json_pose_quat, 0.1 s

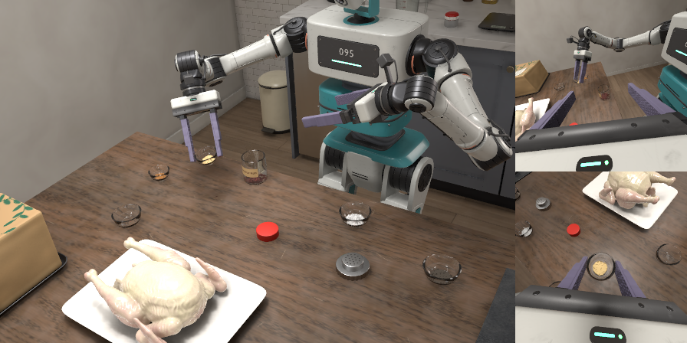R 585 -171 147, 36 45 -82, 63 -77 -14, 64. L 440 123 291, 0 -92 -38, -100 1 -2, 128. Base. Camera 1397 788 892, -61 -58 -55, -64 76 -10
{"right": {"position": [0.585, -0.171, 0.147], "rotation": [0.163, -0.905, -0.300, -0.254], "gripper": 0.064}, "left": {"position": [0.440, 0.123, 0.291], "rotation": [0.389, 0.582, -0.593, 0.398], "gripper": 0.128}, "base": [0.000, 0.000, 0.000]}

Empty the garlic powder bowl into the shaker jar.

{"right": {"position": [0.545, -0.156, 0.152], "rotation": [0.186, -0.943, -0.199, -0.190], "gripper": 0.058}, "left": {"position": [0.441, 0.123, 0.291]}}
